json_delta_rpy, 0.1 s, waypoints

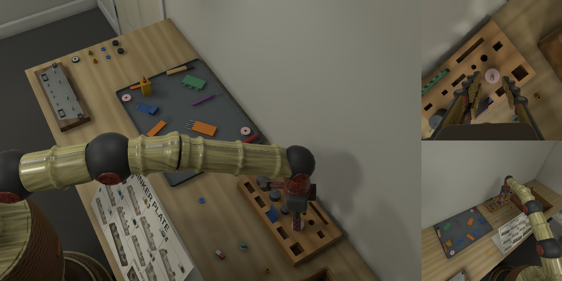R 908 -135 100, 15 -4 -99, -35 -94 -1, 42. Base. Camera 566 -593 1196, 12 57 -81, 98 -22 -1

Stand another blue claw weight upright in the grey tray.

{"arm": {"position": {"x": -43.2, "y": 46.9, "z": 56.5}, "rotation": {"roll": -0.4, "pitch": 6.8, "yaw": -40.3}, "grip": 0.37}, "base": {"forward": 0.3, "left": 0.6, "turn_left": 0.0}}
